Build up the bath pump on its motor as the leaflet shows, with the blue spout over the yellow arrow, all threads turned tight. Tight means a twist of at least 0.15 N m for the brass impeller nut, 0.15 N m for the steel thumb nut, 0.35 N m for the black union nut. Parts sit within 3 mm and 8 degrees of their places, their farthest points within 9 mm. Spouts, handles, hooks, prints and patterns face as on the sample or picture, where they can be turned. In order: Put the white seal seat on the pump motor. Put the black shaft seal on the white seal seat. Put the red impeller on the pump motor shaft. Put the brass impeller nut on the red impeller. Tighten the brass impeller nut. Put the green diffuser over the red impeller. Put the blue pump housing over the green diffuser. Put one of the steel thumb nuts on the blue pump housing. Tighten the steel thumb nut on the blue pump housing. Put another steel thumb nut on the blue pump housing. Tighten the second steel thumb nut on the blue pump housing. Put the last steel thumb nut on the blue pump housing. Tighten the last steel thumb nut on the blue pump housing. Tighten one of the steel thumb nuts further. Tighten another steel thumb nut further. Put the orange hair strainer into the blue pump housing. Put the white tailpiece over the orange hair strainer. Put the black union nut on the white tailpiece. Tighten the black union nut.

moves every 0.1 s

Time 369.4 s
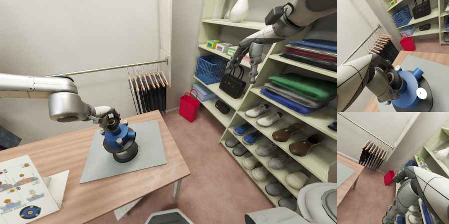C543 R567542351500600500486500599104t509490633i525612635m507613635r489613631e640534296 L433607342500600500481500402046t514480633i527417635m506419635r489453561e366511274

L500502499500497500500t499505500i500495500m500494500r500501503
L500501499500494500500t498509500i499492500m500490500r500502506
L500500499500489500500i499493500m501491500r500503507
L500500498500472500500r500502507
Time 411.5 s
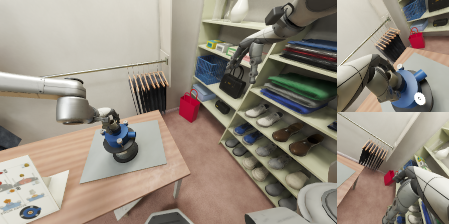C543 R567542350500600500486500599104t509490633i525612635m507613635r489613631e640534296 L433609342500600500506500400056t513483634i527412635m507412636r489453560e370511280

L500500499500450500500t499508499i499494500m499495499r500501503
L500500500500447500500t499507500m499494499r500501506e537503543
L500499500500447501500m500496500
L499499499500447501500t500501500i499500500m500500501r500501506
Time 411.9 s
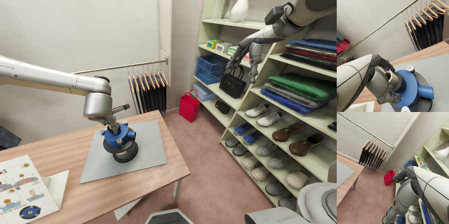C543 R567542351500600500486500599104t509490633i525612635m507613635r489613631e640534296 L433609342501600500564499423067t512490634i526407635m507406635r489454564e383512296

L499500498500448501500i500502500m500502500r500502505
L499500498499447501500t500499500r500502504e527514527
L499500499499447500500
L499500499500447500500r500500501
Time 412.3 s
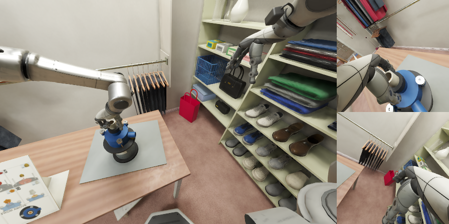C543 R567542350500600500486500599104t509490633i525612635m507613635r489613631e640534296 L433609342501600500600499495066t512490634i526408635m507408635r489457570e393517306

L499501499500448500500r500500501
L499500499499452500500
L499499499499469500500
hold
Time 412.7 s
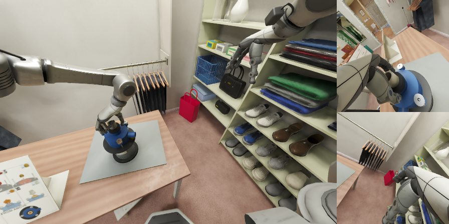C543 R567542350500600500486500599104t509490633i525612635m507613635r489613631e640534296 L433609342500600500583500555066t512490634i526408635m507408635r489457571e395524309

L499499498
L499499498500500500500
Lt500498500i500502500m500502500
L499500499500502500500t501495500i500505500m500505500
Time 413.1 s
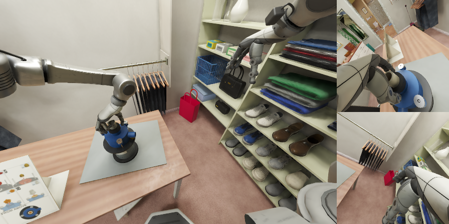C543 R567542350500600500486500599104t509490633i525612635m507613635r489613631e640534296 L433609342500600500582500557065t512490634i526408635m507408635r489457571e394524310

L499500499500504500500t501492500i500508500m500508500
L500500498501506500500t501495500i500505500m500505500
L500499498501511500500t501496500i500505500m500505500
L500499499500525500500t500493500e502489498
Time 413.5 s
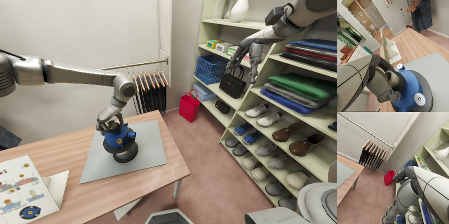C543 R567542350500600500486500599104t509490633i525612635m507613635r489613631e640534296 L433609342500600500587500549054t513484634i526414635m507414635r489457571e395523309

L500499499500539500500t502475495i499513498m500511497r500500497
L500499498500541500500t504459488i498521496m500519494
L500499499500535500500t504456485i498524495m500522493r500500497
L499499499500526500500t504456485i497527494m500525493r500500497
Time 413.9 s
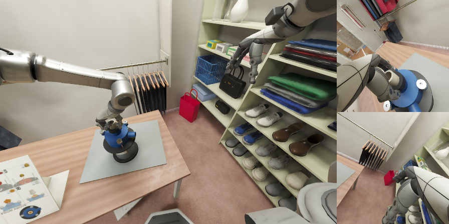C543 R567542350500600500486500599104t509490633i525612635m507613635r489613631e640534296 L433609342500600500600500498050t513481634i526414635m507415635r489457568e393518307

L500499499500519500500t504456485r500500497
L500499500500512500500t504458486i497526494m499523493r500500497
L500499500500508500500t503464489i498522496m499519494r500499497
Lt502471493i498518497m500516496r500499497
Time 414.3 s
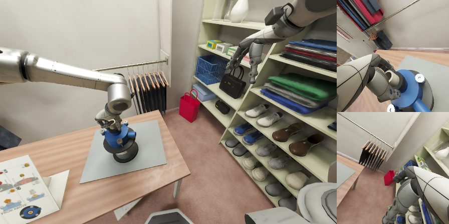C543 R567542351500600500486500599104t509490633i525612635m507613635r489613631e640534296 L433609342500600500598500478050t513481634i526415635m506416635r489456565e392516305

L500499499501502500500t501477495i499514498m501512497r500499497
Lt500481496i499513498m501511497r500499497
Lt500483497i499511499m501510498
L501499500500501500500t500483497i499512499r500499498
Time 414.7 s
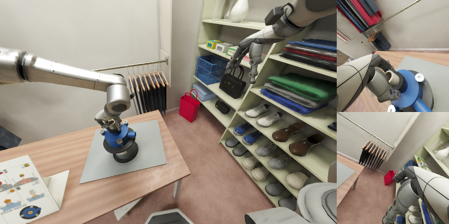C543 R567542350500600500486500599104t509490633i525612635m507613635r489613631e640534296 L433609341500600500597500476051t513482634i526415635m506416635r489455561e391516304

L501499500500512500500t501474494i498516497m500514496r500499499
L501499499500524499500t502464490i498521496m500519494
L501499499500530499500t503461488i498523495m500521494e487491486
L501499499500531500500t503459487i498524495m500521494
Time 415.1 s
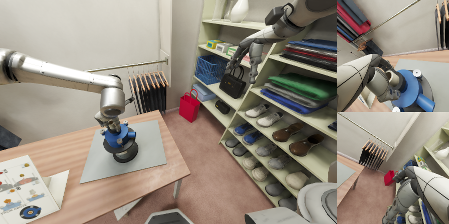C543 R567542350500600500486500599104t509490633i525612635m507613635r489613631e640534296 L433609341500600500587500450050t513481634i526415635m506416635r489454560e388514301

L501499499501532500500t503460488
L502499499500531499500t502463489i497522495m500519494
L502499499500525499500t502467491i497519496m500517495
L502499499500518499500t501473493i498517497m500515496
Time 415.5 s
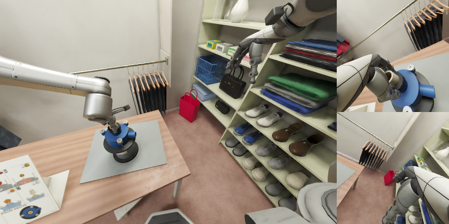C543 R567542351500600500486500599104t509490633i525612635m507613635r489613631e641534296 L433609342500600500559500419050t513481634i526415635m506416635r489454560e381512293

L502498499500512500500t500476495i498515498m501513497
L502499499500509500500t500478495m501512497
Lt500478496i498514498
Lt500478496
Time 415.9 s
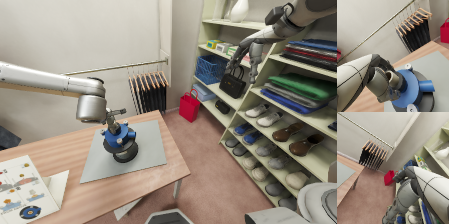C543 R567542350500600500486500599104t509490633i525612635m507613635r489613631e641534296 L433609342499600500548500412051t513482634i526415636m506416635r489454560e378512290

L503499498t500473494i499517497m500514496
Lt501468492i498519497m500517496
L503499498500503499500t502464490i498521496m500519495
L502499498500516499500t502463489i498522495m501519494
L502499498500529499500t502464489e483498478
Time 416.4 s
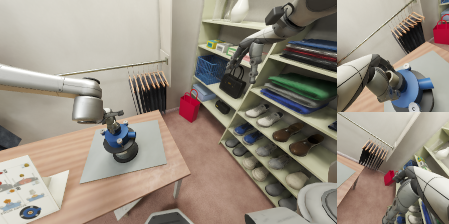C543 R567542350500600500486500599104t509490633i525612635m507613635r489613631e641534296 L433609341499600500534500406050t513481634i526415635m506416635r489454560e376512288

L502499498500534499500t501465490i498521496
L502498498500532499500t501467491i498520496m500518495
L503498498500526499500t500469492i498519497m500517496
L503498498500519499500t500472493i498517497m500515496
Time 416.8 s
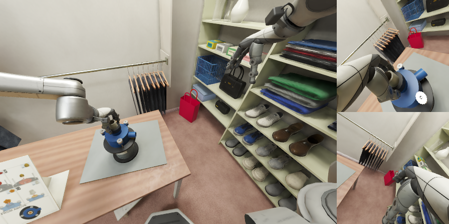C543 R568542350500600500486500599104t509490633i525612635m507613635r489613631e641534296 L433609342499600500494500400050t513481634i526415635m506416635r489454560e369511278

L503498497500513499500t500475495i498515498m501513497
L503498497500509499500t499477495
Lt499478496m501512497
Lt499478496i499515498
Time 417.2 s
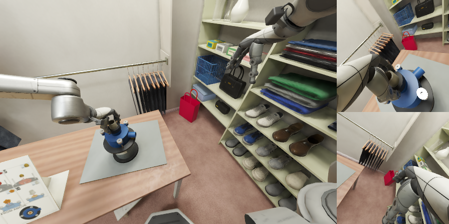C543 R568542350500600500486500599104t509490633i525612635m507613635r489613631e641534296 L433609341500600500484500401050t513482634i526415636m506416636r489454560e368511275

Lt499474494i499517497m501514496
Lt500469492i498519497m501516495
Lt500476495i499515498m501513497
L503499497500499500500t500492499i499505499m500504499
L503499497500498500500t500501500i500499500m500499500
L503499497500495500500t500501500
L503499498499489499500t500501500
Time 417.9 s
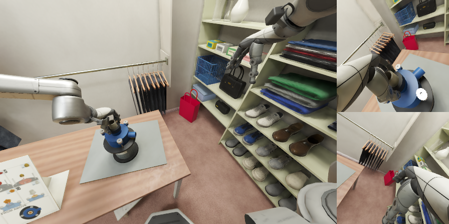C543 R568542350500600500486500599104t509490633i525612635m507613635r489613631e641534296 L433609341499600501487501401054t513483634i526412636m505413636r489454560e368511276

L502499499499473499500t500501500i501500500m501500500e514500521
L501499499500458500500t500503500i500498500m500498500
L501499499500449500500t499507500i500493500m500495500r500501503
L500500499500448500500i499493500m500494500r500502506e536504543
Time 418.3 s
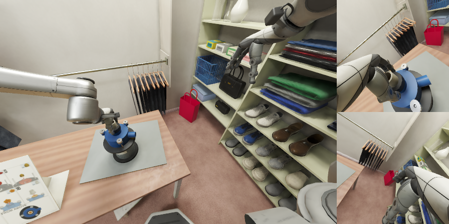C543 R567542351500600500486500599104t509490633i525612635m507613635r489613631e640534296 L433609342500600500528500404058t513485634i526411636m506411636r489454560e375512287

L499501499500447501500i500497500r500502508
L499500500500447501500i500501500m501500500r500502507
L500500499499447501500i500503500r500501505
L500500499499448501500r500500503e527513527
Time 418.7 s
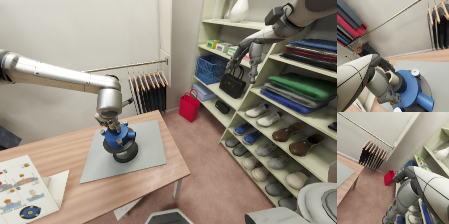C543 R567542350500600500486500599104t509490633i525612635m507613635r489613631e640534296 L433609342501600500590499456067t512490634i526407636m507407636r489457569e387515301

L499500499500448501500
L499500499500447500500
L499500498500448500500t500499500
L498500498499451500500e507517510
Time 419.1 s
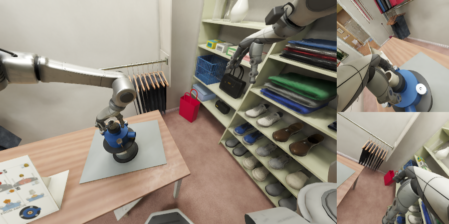C543 R567542350500600500486500599104t509490633i525612635m507613635r489613631e640534296 L433609342500600501596500528066t512490634i526408636m507408636r489456571e394521308

L498499499499469500500
L499499499500488500500
hold
hold
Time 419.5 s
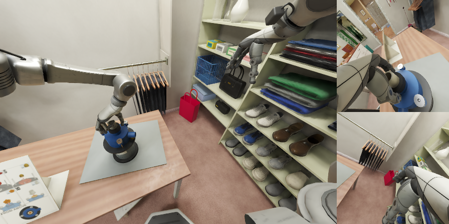C543 R567542350500600500486500599104t509490633i525612635m507613635r489613631e640534296 L433609342500600500584500554066t512490634i526408636m507408636r489456571e395523309

L500500499500502500500t500499500i500501500m500502500
L499500499500504500500t501495500i500504500m500506500
L499500499500506499500t501492500i500508500m500509500
L499499499500511499500t502491500i500510500m500506500
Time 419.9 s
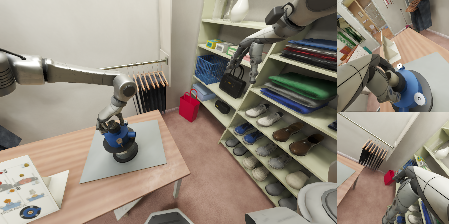C543 R567542350500600500486500599104t509490633i525612635m507613635r489613631e640534296 L433609342500600500587500550057t513486634i526412636m507413636r489456571e395523309

L500499498500526500500t501496500i500505500m500506500
L500499498500539500500t500494499i500504499m500505498
L500499499500541500500t502476495i499513498m500513496r500500498
L500499500501536500500t504460488i498522495m500519493r500500497
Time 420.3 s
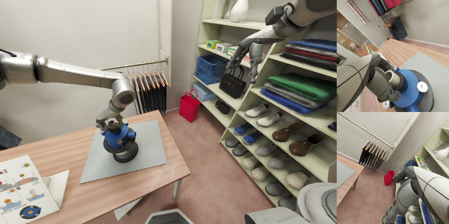C543 R567542350500600500486500599104t509490633i525612635m507613635r489613631e640534296 L433609341500600499600500507051t513482634i525414635m506416635r489456571e393520307

L500499501501527500500t504456485i498525495m500522493r500500497
L500498501501519500500t504456484i498527494m500524492r500500497
L500498501500513500500t504456485r500500497
L501498501500510500500t503459486i499526494m501522493r500500497
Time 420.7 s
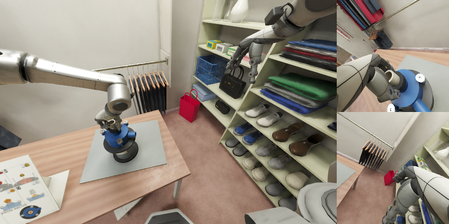C543 R567542351500600500486500599104t509490633i525612635m507613635r489613631e640534296 L433609341500600500598500478049t514480634i525414635m505417635r489456567e391517305

Lt502465489i499521496m501519494r500500497
L501498501501503500500t501472493i500518497m502516496r500499497
Lt500478495i500515498m502513497r500499497
Lt499482497i500513499m502511498r500499497
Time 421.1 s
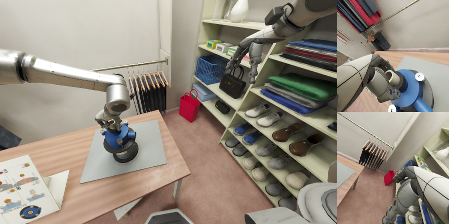C543 R567542351500600500486500599104t509490633i525612635m507613635r489613631e640534296 L433609341500600500597500474050t513481634i525414635m505417635r489456563e391517305

L501499501501503500500t499485498i500511499m501509498r500499498
L501499501501508500500t499485498i500512499
L501499501500513500500t499478496i500515498m501513497r500498499e498494496
L501499501500517500500t500469492i499520496m501517495
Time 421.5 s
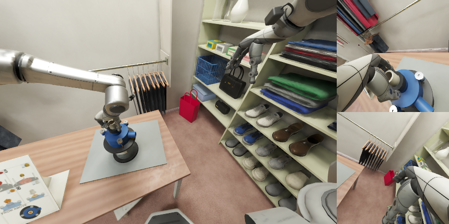C543 R567542351500600500486500599104t509490633i525612635m507613635r489613631e640534296 L433609341500600500594500467050t513481634i525414636m505417636r489454561e390516304

L501499501500518500500t501463489i499523495m501519494
L502498500501515499500t501463489
L502498500501511499500t501464489
L502498501501508500500t500465490i500522496
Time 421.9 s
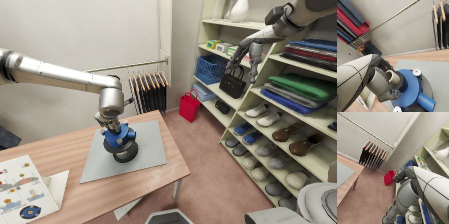C543 R567542351500600500486500599104t509490633i525612635m507613635r489613631e640534296 L433609341500600500587500451049t513481634i524414635m504417635r489453560e388514301

Lt499468491i500521496m502517495
Lt499470492i500520497m502515496
Lt498473493i501517497m503514496
Lt498480496i501513499m501510498
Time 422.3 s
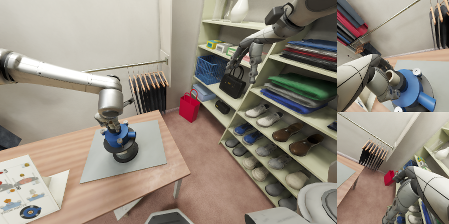C543 R567542351500600500486500599104t509490633i525612635m507613635r489613631e640534297 L433609341500600500586500450049t513481634i524414636m505418635r489453560e387514301

Lt499493499i500504500m501503499
Lt500501500i499500500m499500500
Li500499500m500499500
L502499501
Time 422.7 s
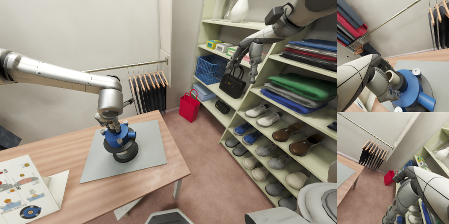C543 R567542351500600500486500599104t509490633i525612635m507613635r489613631e640534296 L433609341500600500586500448053t513483634i523412636m504416636r489453560e387514301

Lt500500499i501500500m501500500
Lt500502500i500498500m501498500
Lt499508500i500494500m501494500r500501503
Lt498510500i501489499m502490499r500503506
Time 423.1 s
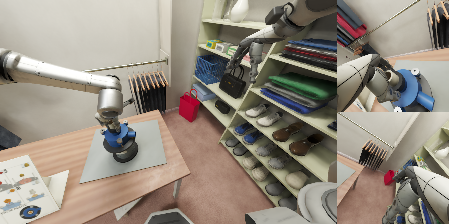C543 R567542350500600500486500599104t509490633i525612635m507613635r489613631e640534296 L433609341500600500585500447059t513485634i524409636m504412636r489453561e387514300

Lt499507500i501493500m503490499r500503507
Li501497500m502496500r500502507
Li501502500m501501500r500501505
L499497499i501503500
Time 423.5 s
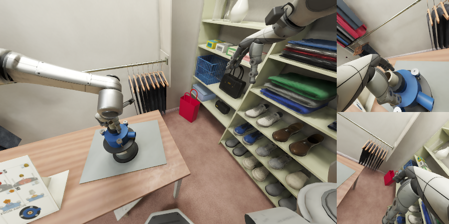C543 R567542350500600500486500599104t509490633i525612635m507613635r489613631e640534296 L433609341500600500585500447073t512493634i525402636m507405635r489457569e387514300

L499487499t500499500i500503500r500500502
L499474498i500503500
L502461493
L505455487
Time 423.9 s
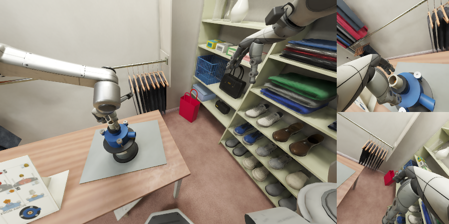C543 R567542350500600500486500599104t509490633i525612635m507613635r489613631e640534296 L434600341500600501585500447070t512492634i525406635m507406635r489457571e386509296

L512460476
L517471467e508480494
L518481467e510484498
L514488474e509491501
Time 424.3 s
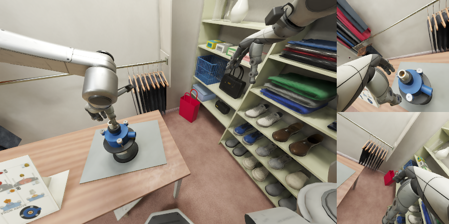C543 R567542351500600500486500599104t509490633i525612635m507613635r489613631e640534296 L440586330500600501585501447069t512492634i526406635m507406635r489457571e387500293

L507495485e505496502
hold
L499500498
hold
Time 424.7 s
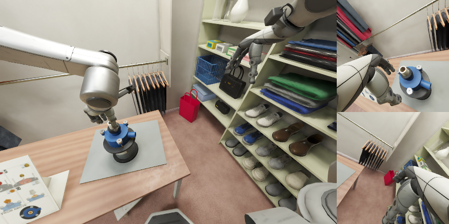C543 R567542351500600500486500599104t509490633i525612635m507613635r489613631e640534296 L442585326500600501585501447069t512492634i526406635m507406635r489457571e389499293

hold
hold
hold
hold
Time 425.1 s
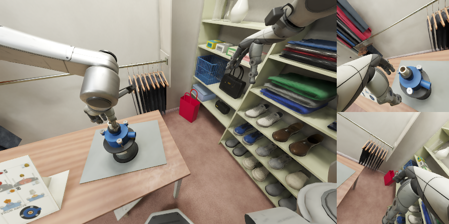C543 R567542350500600500486500599104t509490633i525612635m507613635r489613631e640534296 L442585326500600500585500447069t512492634i526406635m507406635r489457571e389499293

hold
hold
hold
hold
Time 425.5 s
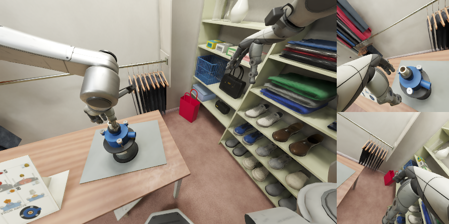C543 R567542351500600500486500599104t509490633i525612635m507613635r489613631e640534296 L442585326500600500585500447069t512492634i526406635m507406635r489457571e389499293

done
